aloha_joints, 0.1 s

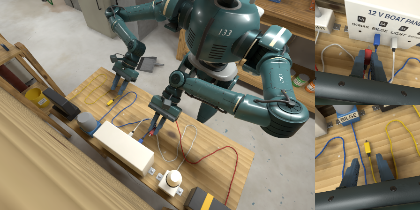R joints 62 60 -72 134 -148 79 73, 470 -206 55, 72 2 -69, 2 -100 -1, 36. L joints 100 25 -104 115 -132 84 102, 513 63 90, 72 7 -69, 10 -99 0, 14. Torso joints 337. Camera 690 223 658, -40 -33 -85, -66 75 2
[1.751, 0.431, -1.821, 2.006, -2.305, 1.468, 1.788, 0.12, 1.091, 1.049, -1.258, 2.340, -2.579, 1.374, 1.274, 0.33, 0.337]

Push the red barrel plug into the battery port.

[1.734, 0.259, -1.801, 1.847, -2.277, 1.482, 1.799, 0.00, 1.090, 1.050, -1.258, 2.340, -2.580, 1.372, 1.274, 0.33, 0.337]
